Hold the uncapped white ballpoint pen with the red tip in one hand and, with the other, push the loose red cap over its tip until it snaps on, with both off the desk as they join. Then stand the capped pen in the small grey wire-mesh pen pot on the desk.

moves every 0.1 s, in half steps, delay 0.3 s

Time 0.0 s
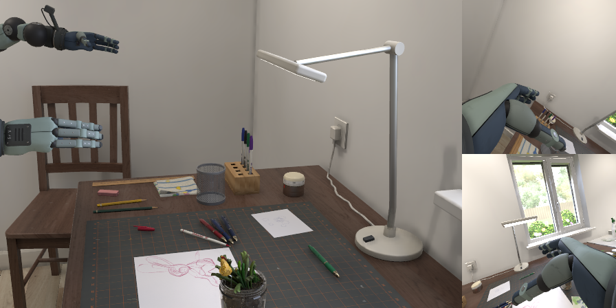C518 R435558451555534576583472452081t513490603i518589604m503590605r489590602e322563403 L408535612578517440440496420081t513510603i518411604m503411605r489410602e292552633

hold
Lm500501500
L498500498i498500500m500516499r500509501
Li496500500m500537488r500536496
R498498498 Li496500500m501548468r502554473
R498498498 L500498500i497500500m502537463r502546457
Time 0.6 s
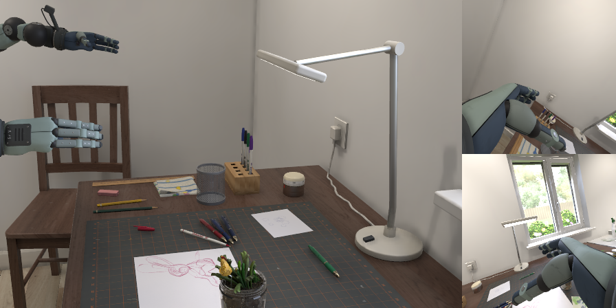C518 R435558451555534576583472452081t513490603i518589604m503590605r489590602e322563403 L408535612578517440440496420081t513510603i518411604m503411605r489410602e292552633

Lm502518471r502523461
Lm501505487
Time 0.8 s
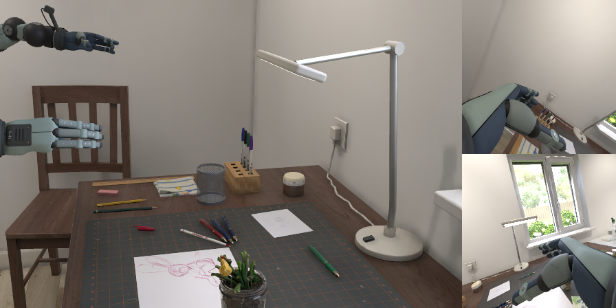C518 R435559451555534576583472452081t513490603i518589604m503590605r489590602e322563403 L408535612578517440440496420074t513510603i515411604m503436600r489432602e292552633

Lm500502494r500501493
Lm500500496r500500495
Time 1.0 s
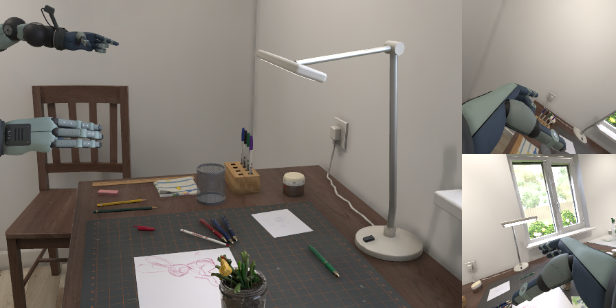C518 R435558451555534576583472452081t513490603i518589604m503590605r489590602e322563403 L408535612578517440440496420062t513510603i514411604m505461573r491466571e292551633

Rm500499500
Ri498500500m500484499r500491501
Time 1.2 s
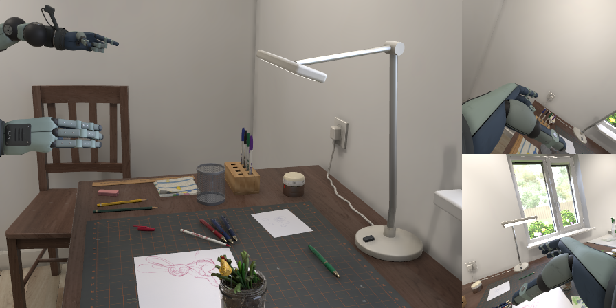C518 R435558451555534576583472452081t513490603i518589604m503590605r489590602e322563403 L408535612578517440440496420061t513510603i513411604m505463566r491467560e292551633

Ri496500500m500463488r500464495
Ri496500500m501452468r502446473
